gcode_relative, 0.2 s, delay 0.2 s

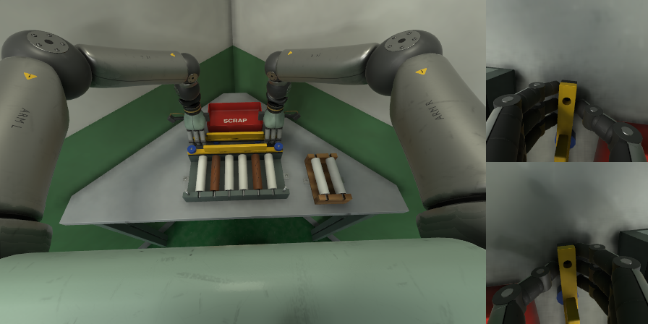R 607 -133 26, -11 0 -99, -99 -1 11, 16, tips 0 -18 144, 23 17 147, 0 16 147, -23 16 146. L 607 158 28, -10 1 -99, 99 0 -10, 16, tips 0 18 144, 23 -16 146, 0 -16 146, -23 -16 147. Base. Head -2 59. Camera 125 -2 640, 51 -2 -86, -3 -100 0

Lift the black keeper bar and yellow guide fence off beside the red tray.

T1 G91 G1 X0.0 Y0.0 Z0.0 A0.0 B0.0 C0.0 S33.5
T1 M100 (thumb) 0.0 -6.9 0.1
T1 M100 (index) 0.0 4.2 -0.2
T1 M100 (middle) 0.0 5.9 0.0
T1 M100 (ring) 0.0 5.9 0.0
T2 G91 G1 X0.0 Y0.0 Z0.0 A0.0 B0.0 C0.0 S33.5
T2 M100 (thumb) 0.0 7.0 0.1
T2 M100 (index) 0.0 -4.3 0.0
T2 M100 (middle) 0.0 -5.7 0.0
T2 M100 (ring) 0.0 -5.6 0.0
